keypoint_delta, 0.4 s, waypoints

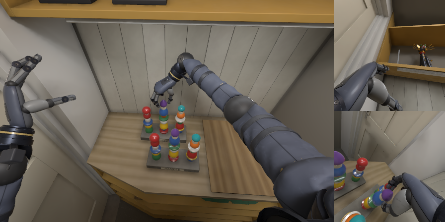R -17 518 532, 0 100 -1, -95 -1 -32, 41, tips 15 19 124, 24 74 125, 7 75 125, -10 41 66, -22 40 59. L -293 234 327, 49 3 87, 48 82 -30, 96, tips 15 12 123, 21 -106 124, 4 -106 125, -13 -107 122, -28 -104 102. Camera 787, 0 73 68, 100 0 0

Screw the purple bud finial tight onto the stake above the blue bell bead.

R499499499491501513512501491t500500500i500500500m500500500r500501499l501499501 L501500500499499499499499499
